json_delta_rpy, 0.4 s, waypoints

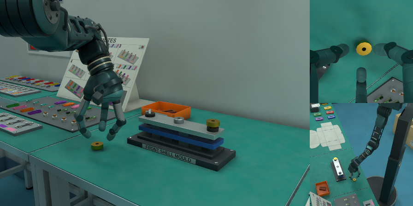R 188 336 51, -13 9 -99, -80 57 16, 46, tips 0 -31 152, 27 16 152, -27 15 152. Base. Camera 250 -390 313, 10 96 -25, 99 -11 0

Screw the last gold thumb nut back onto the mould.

{"arm": {"position": {"x": -9.4, "y": 2.8, "z": -3.8}, "rotation": {"roll": -1.1, "pitch": -1.3, "yaw": 9.4}, "index": {"index_x": 0.7, "index_y": 0.8, "index_z": -0.2}, "middle": {"middle_x": 0.3, "middle_y": 0.1, "middle_z": 0.0}}}
